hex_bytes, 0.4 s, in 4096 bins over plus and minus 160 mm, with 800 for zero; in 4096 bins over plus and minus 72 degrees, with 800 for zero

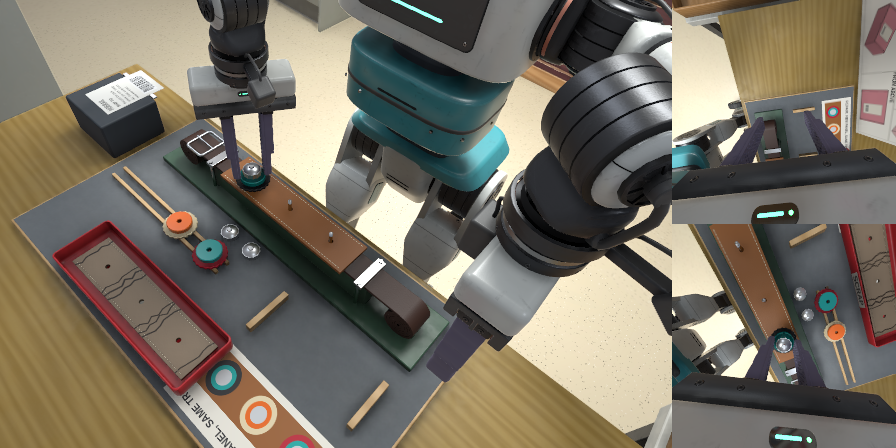R -95 497 482, -1 100 0, -96 -1 -27, 35. L 156 400 174, 0 100 0, -67 0 -74, 74. Base. Camera 602, 6 79 60, 100 -7 0

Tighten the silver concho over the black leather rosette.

8018067FC7FD8092AFB948008008008008008006BB800800800
